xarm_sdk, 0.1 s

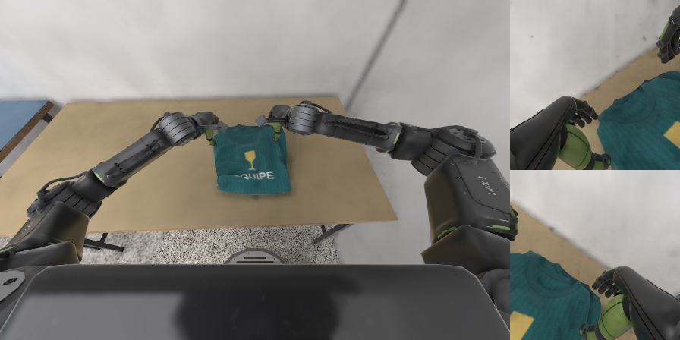R 565 -68 174, 21 13 -97, 97 11 23, 61, tips 14 9 125, 21 85 125, 4 85 125, -13 85 122, -27 87 109. L 539 147 168, 21 -12 -97, -98 1 -22, 61, tips 15 -9 125, 21 -85 126, 4 -85 126, -13 -85 122, -28 -87 109. Base. Head 0 57. Camera 94 0 627, 54 0 -84, 0 -100 0
right.set_servo_cartesian([564.6, -68.0, 173.6, 166.8, -6.0, 97.8])
right.set_gripper_position(541)
right.move_thumb(14.5, 8.8, 124.5)
right.move_index(20.9, 85.0, 125.1)
right.move_middle(3.8, 84.9, 125.3)
right.move_ring(-12.9, 85.3, 122.0)
right.move_little(-27.2, 87.2, 109.2)
left.set_servo_cartesian([539.4, 146.5, 167.9, -167.3, -6.4, -92.3])
left.set_gripper_position(539)
left.move_thumb(14.7, -9.0, 124.7)
left.move_index(21.1, -84.5, 125.7)
left.move_middle(4.0, -85.4, 125.6)
left.move_ring(-12.7, -85.4, 121.7)
left.move_little(-27.7, -87.4, 109.2)
base.move(0.0, 0.0, 0.0)
head.move(0.0, 57.4)

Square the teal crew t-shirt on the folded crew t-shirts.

right.set_servo_cartesian([583.2, -65.4, 168.5, 169.9, -6.5, 97.0])
right.set_gripper_position(544)
right.move_thumb(14.6, 8.9, 124.5)
right.move_index(20.8, 84.8, 125.1)
right.move_middle(3.8, 84.7, 125.3)
right.move_ring(-12.8, 85.0, 122.0)
right.move_little(-27.5, 86.5, 109.2)
left.set_servo_cartesian([555.6, 149.5, 162.2, -170.5, -7.1, -91.5])
left.set_gripper_position(542)
left.move_thumb(14.7, -8.8, 124.7)
left.move_index(21.1, -84.1, 125.7)
left.move_middle(4.1, -84.9, 125.6)
left.move_ring(-12.0, -85.2, 121.7)
left.move_little(-27.7, -86.9, 109.3)
base.move(0.0, -0.1, 0.0)
